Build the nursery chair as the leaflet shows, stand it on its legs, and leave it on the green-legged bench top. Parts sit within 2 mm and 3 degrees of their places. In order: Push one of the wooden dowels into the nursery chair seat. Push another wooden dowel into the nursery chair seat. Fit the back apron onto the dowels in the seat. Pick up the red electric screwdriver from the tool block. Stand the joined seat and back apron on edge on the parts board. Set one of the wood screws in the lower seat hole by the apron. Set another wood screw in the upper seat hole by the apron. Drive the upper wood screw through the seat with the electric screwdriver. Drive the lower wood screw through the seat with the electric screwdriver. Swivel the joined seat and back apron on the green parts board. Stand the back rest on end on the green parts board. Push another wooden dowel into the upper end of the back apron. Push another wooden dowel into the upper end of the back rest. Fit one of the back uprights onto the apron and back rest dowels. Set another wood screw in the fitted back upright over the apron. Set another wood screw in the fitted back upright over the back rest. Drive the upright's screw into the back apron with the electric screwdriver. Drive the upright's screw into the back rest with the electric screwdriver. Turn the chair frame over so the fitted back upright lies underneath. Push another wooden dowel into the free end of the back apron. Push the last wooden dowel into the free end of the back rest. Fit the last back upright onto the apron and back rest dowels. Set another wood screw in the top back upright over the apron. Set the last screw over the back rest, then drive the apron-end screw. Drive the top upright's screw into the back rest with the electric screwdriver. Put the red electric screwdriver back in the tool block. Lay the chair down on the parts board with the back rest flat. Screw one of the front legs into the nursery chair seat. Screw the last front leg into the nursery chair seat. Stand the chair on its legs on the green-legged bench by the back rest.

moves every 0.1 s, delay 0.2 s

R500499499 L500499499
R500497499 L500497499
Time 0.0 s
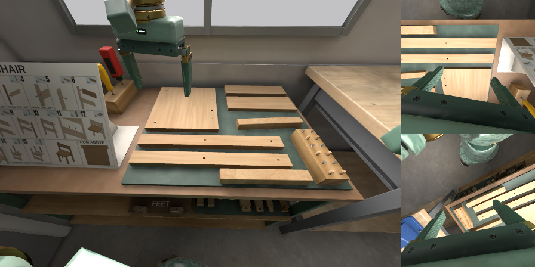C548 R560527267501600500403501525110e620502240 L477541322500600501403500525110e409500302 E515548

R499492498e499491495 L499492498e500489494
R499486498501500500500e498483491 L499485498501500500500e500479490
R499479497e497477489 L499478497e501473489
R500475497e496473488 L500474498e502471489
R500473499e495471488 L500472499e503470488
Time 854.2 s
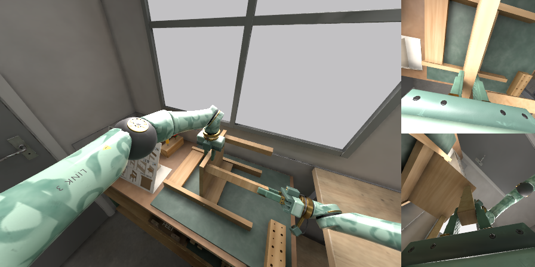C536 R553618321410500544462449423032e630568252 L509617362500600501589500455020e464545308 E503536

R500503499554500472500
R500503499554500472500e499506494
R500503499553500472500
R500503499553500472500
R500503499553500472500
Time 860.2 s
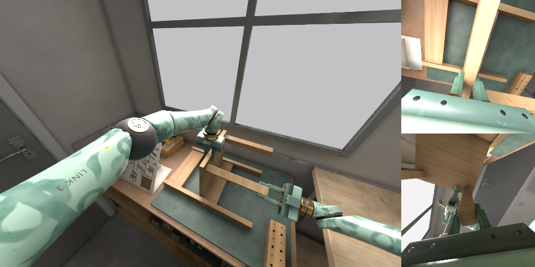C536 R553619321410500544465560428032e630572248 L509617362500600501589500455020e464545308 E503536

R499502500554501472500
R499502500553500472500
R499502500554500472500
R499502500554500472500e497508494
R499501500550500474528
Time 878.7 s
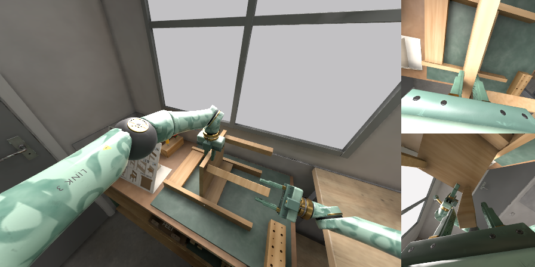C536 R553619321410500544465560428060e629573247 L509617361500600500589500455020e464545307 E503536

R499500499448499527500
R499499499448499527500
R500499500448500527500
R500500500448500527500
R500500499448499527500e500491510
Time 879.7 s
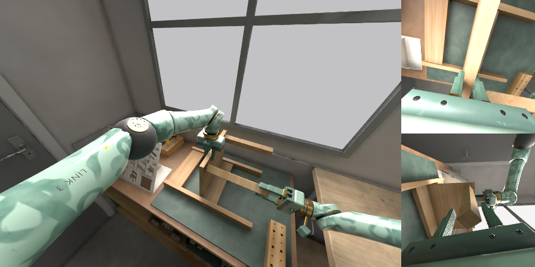C536 R552619321410501545496400494060e629565255 L509617361500600500589500455020e464545307 E503536

R500500500451500526460
R500500500469500516460
R500500500488500506460
R500500499499500500468
R500500499504500498500
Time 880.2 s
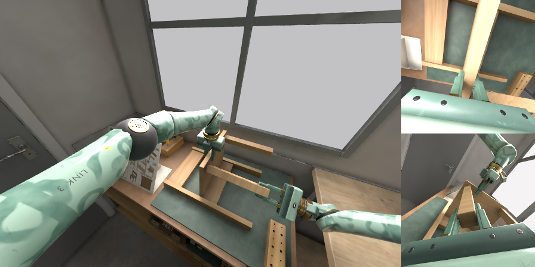C536 R553619321411500545531429563032e628562260 L509618362500600500589500455020e464546307 E503536

R500500499522500489500
R500500499541500479500
R500500499551500474500
R500500499553500472500
R499501499552500472500
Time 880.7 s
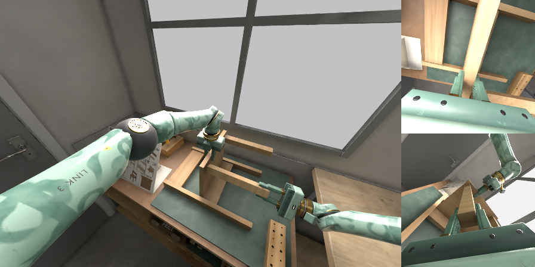C536 R553619321411500545515406530032e629563258 L509618362500600500589500455020e464546307 E503536

R499501499552500472500
R499501499553500472500e501506494
R499501499553500472500
R499501499552500472500
R499501499552500472500
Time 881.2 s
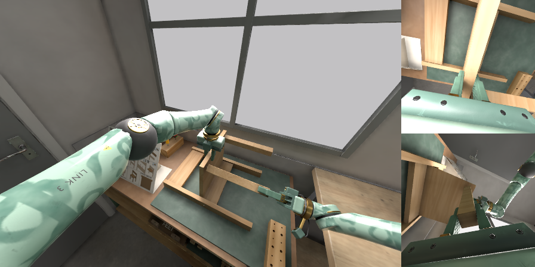C536 R553619321410499545471425440032e629567254 L509617361500600500589500455020e464545307 E503536

R499501499553500472500
R499501499553500471500
R499501499552500472500
R499502499552500472500e499505494
R499502499553500472500
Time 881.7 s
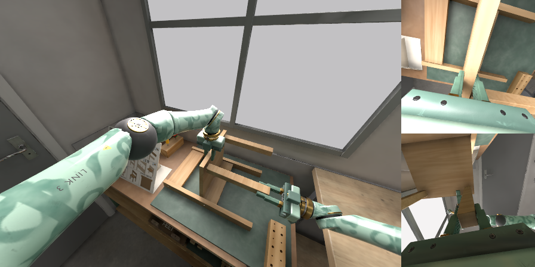C536 R553619321410500544457523413032e630571249 L509617361500600500589500455020e464545308 E503536

R499501499553500472500
R499501499553500472500
R499501499553500472500
R499501499552500472500
R499501499552500472500e499506493
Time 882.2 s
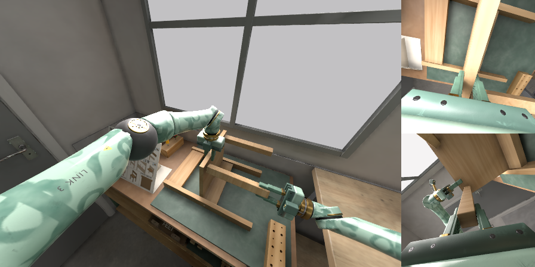C536 R553619321410500544488596476032e629575246 L509617362500600500589500455020e464545307 E503536

R499501499553500472500
R499501499550500474528
R499501499531500483500
R499501499512500493500
hold
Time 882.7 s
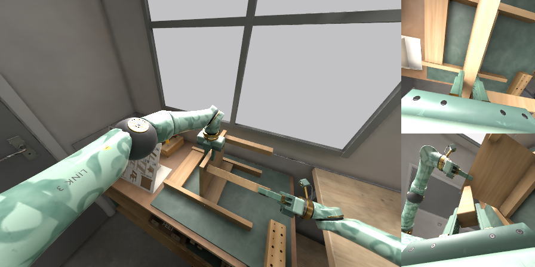C536 R553619321411500545530574561050e628579241 L509617361500600500589500455020e464545307 E503536

hold
hold
R500499500479500511500
R500499500458500522500
R500499500448500527500
R500500499447500527500e503489510
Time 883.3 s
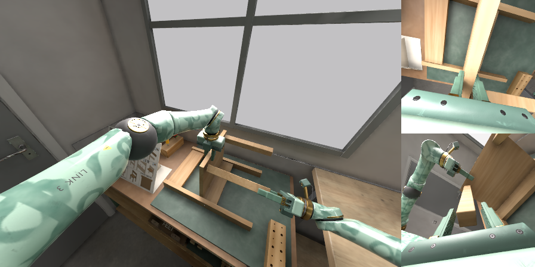C536 R552619321411500545528578556060e628580241 L509617361500600500589500455020e464545307 E503536

R500499499448500527500
R501499500448500527500
R500500500448499527500
R500500500447499527500
R499499499447500527500
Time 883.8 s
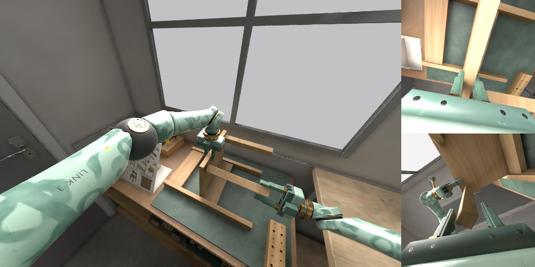C536 R553619321411500545483593466060e629575246 L509617361500600500589500455020e464545307 E503536

R500499499448500527500e501491509
R500500500448500527500
R500500501448500527500
R499499500448500527500
R500499499448499527500
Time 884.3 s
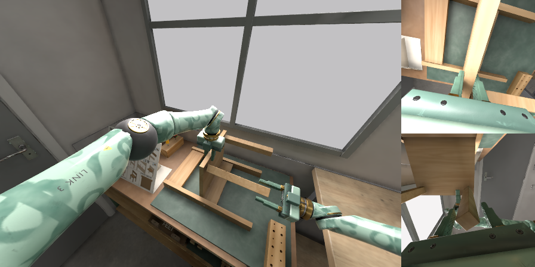C536 R553620321410500545456511411060e629571250 L509617361500600500589500455020e464545307 E503536

R500499499448499527500
R500500500447500527500
R499499500447500528500e499491511
R500499500448500528500
R500499500448500527500
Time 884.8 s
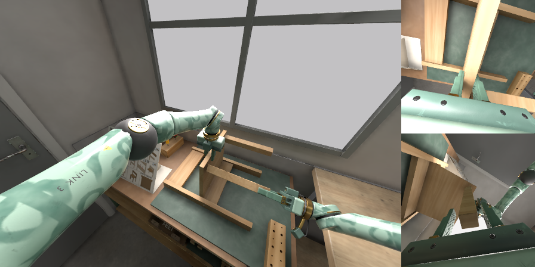C536 R553620321410501544474418449060e630567253 L509617361500600500589500455020e464545307 E503536

R500500499448499527500
R500500499448499527500
R500499500452500525460
R499499500469500516460
R499499500488500507460
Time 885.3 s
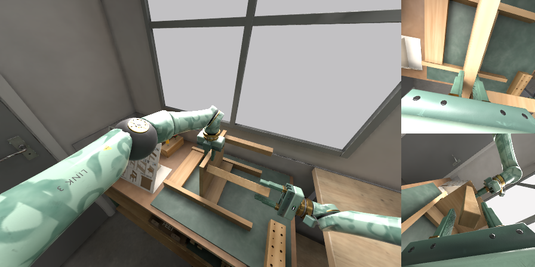C536 R553620321410500544519410540060e629563258 L509617361500600500589500455020e464545307 E503536

R499500499498500501490
R499500499504500498490
R499500499521500489490
R500500499540500479500e501504496
R499500499551500473500
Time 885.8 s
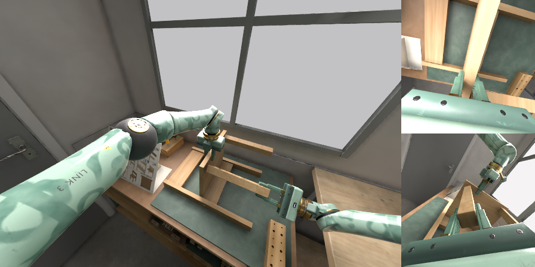C536 R553619321411500545531427562032e629562259 L509617362500600500589500455020e464545307 E503536

R499500499553500472500
R499500499552500472500
R499501499552500472500
R499501499552500472500
R499501499552500472500
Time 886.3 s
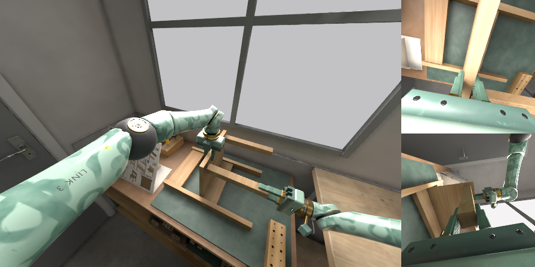C536 R553619321411500545492402483032e629565255 L509617361500600500589500455020e464545307 E503536

R499501499552500472500
R499501499552500472500
R499501499552500472500e500505495
R499501499552500472500
R499501499552500472500
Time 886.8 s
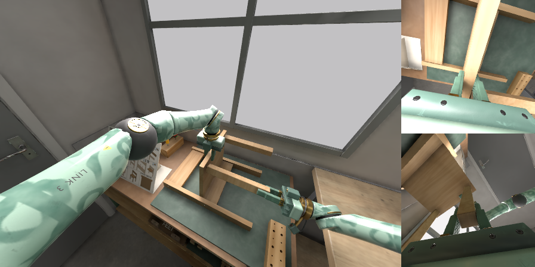C536 R553619321410499545458469415032e630570251 L509617361500600500589500455020e464545307 E503536

R499501499552500472500
R499501499552500472500
R499501499553500472500
R499502499553500472500
R499501499552500472500
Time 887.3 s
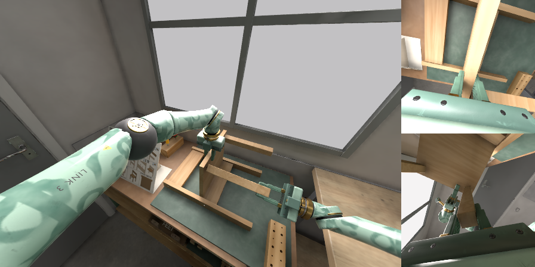C536 R553619321410499544467569435032e629573247 L509617361500600500589500455020e464545307 E503536

R499501499552500472500e498506494
R499501500553500472500
R499501500553500472500
R499501499549500474528
R499501499531500483500
